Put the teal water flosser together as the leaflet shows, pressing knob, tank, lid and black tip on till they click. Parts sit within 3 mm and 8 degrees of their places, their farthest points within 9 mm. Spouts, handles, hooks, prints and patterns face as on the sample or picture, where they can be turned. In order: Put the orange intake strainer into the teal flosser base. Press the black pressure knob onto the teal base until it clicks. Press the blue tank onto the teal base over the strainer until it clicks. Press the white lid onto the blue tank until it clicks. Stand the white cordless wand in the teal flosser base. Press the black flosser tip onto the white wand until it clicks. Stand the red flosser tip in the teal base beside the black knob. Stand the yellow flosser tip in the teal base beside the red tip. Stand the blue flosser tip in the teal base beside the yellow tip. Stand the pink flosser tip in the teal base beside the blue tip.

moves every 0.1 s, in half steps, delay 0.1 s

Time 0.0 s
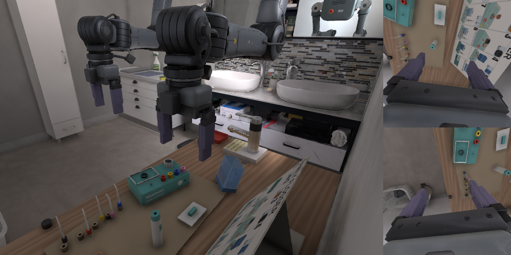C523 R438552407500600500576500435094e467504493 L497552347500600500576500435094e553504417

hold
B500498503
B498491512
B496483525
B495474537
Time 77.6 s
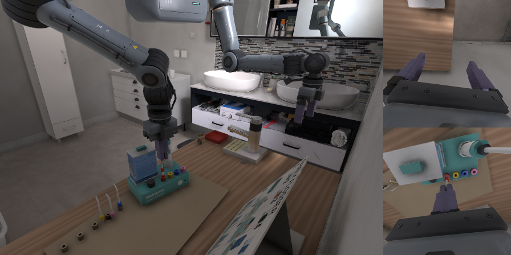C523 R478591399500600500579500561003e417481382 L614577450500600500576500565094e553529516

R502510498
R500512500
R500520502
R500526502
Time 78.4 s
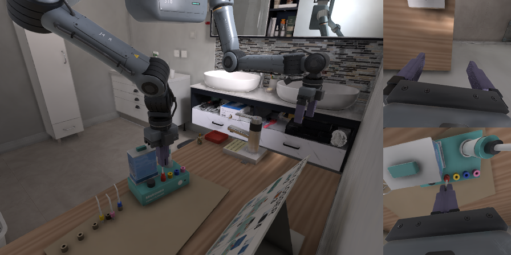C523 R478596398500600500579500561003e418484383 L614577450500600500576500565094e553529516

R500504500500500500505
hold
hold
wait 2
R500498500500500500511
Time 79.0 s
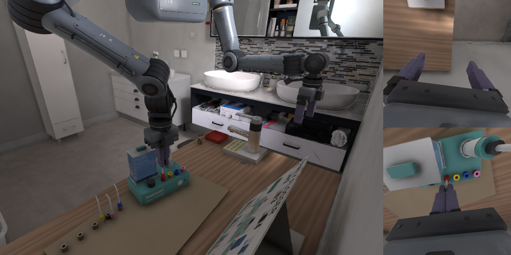C523 R478597398500600500579500561005e419484383 L614577450500600500576500565094e553529516

hold
hold
hold
hold
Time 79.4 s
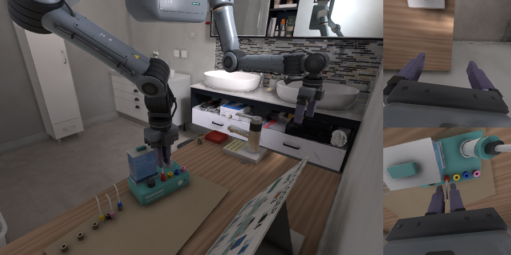C523 R478596398500600500579500561016e418484383 L614577450500600500576500565094e553529516

hold
R500490500
R500478500
R500462498
R498448498
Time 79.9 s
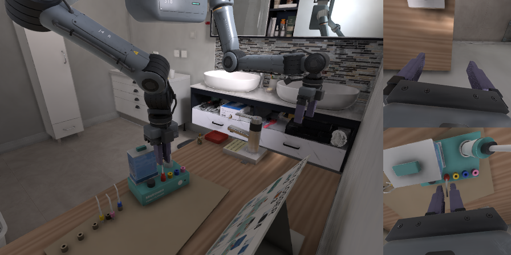C523 R478592398500600500579500561016e417482382 L614577450500600500576500565094e553529516

R490444492
R476454482
R457478469500498500500
R443504459
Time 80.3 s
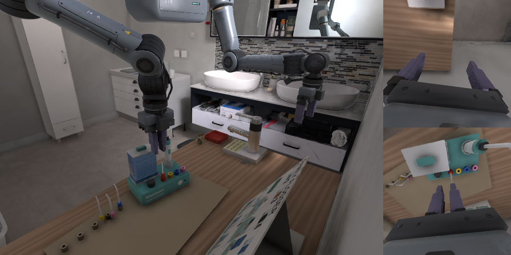C523 R474582395500600500579500562016e412477382 L614577450500600500576500565094e553529516

R433522451500496500500e452474511
R427530447
R425532445500496500500
R423532445
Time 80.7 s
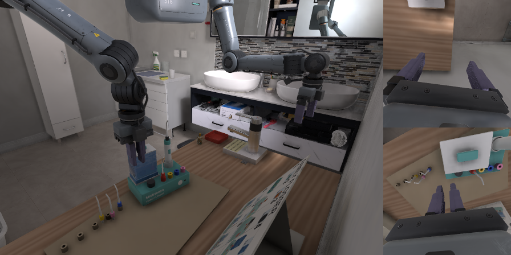C523 R457588383500600500577500564016e399471386 L614577450500600500576500565094e553530516

R423532445500498500500
R425532445500496500500
R435530453
R447528459500498500500
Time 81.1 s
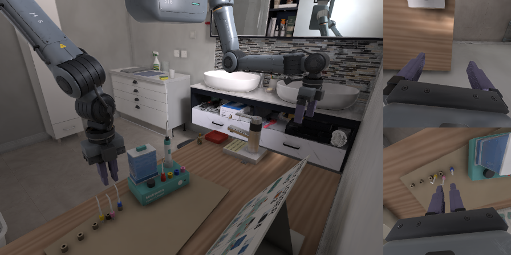C523 R442594372500600501575500566016e395470388 L614577450500600500576500565094e553530516

R464522473
R480512486
R492506494
hold
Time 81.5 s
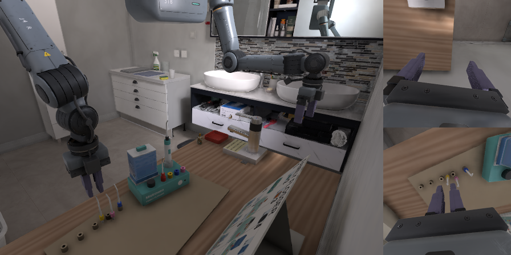C523 R435598367500600501575500566016e394470389 L614577450500600500576500565094e553530516

hold
hold
R502510502498498500500
R502522502
R502534502500498500500
